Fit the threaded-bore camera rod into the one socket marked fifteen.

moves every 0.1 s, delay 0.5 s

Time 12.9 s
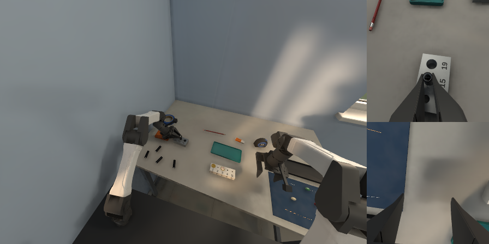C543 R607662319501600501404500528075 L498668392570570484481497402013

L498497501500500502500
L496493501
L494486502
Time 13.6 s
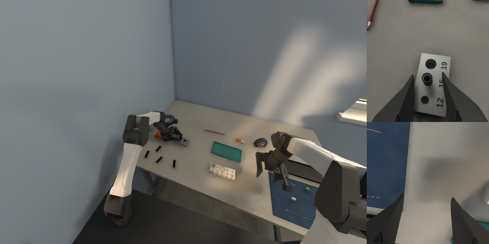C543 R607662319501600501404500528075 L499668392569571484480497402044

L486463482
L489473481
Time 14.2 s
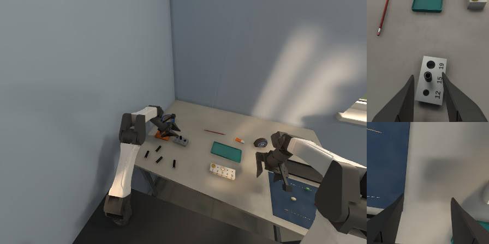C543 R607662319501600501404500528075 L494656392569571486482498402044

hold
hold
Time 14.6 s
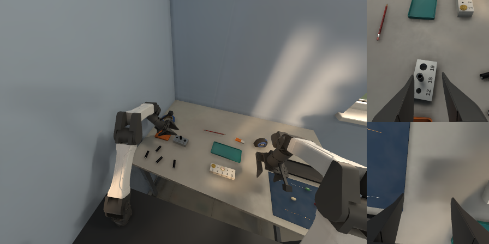C543 R607662319501600501404500528075 L492649388569571484481496402044

hold
hold
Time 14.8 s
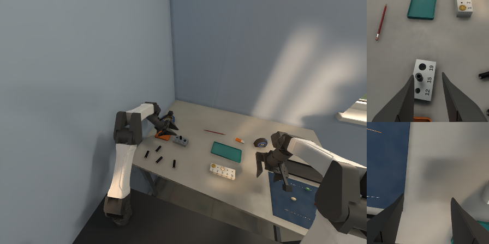C543 R607662319501600501404500528075 L492649388569571484481496402044

hold
hold
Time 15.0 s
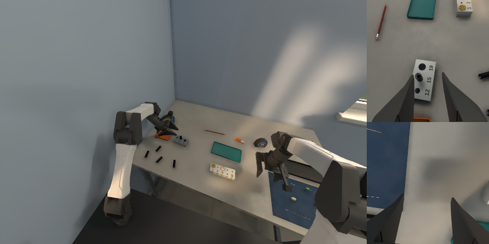C543 R607662319501600501404500528075 L492649387569571484481496402044

hold
hold
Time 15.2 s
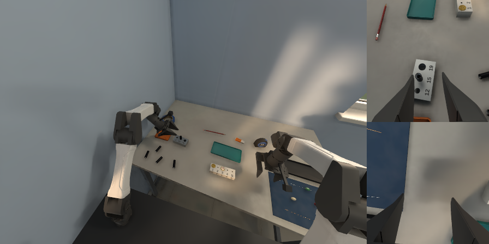C543 R607662319501600501404500528075 L492649387569571484481496402044

hold
hold
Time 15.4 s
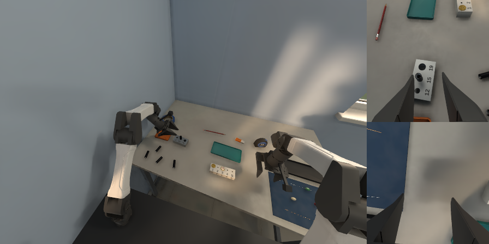C543 R607662319501600501404500528075 L492649387569571484481496402044

done
